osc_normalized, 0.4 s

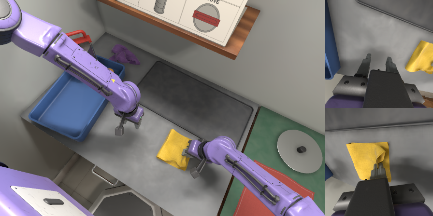R 444 -85 27, -7 42 -91, 16 -89 -42, 3. L 413 158 87, 0 0 -100, 16 -99 0, 45. Base. Camera 219 -79 798, 40 22 -89, 55 -84 4

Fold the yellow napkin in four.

[0.004, -0.006, 0.011, 0.000, 0.000, 0.000, 0.63, 0.000, 0.000, 0.000, 0.000, 0.000, 0.000, 0.04, 0.000, 0.000, 0.000]
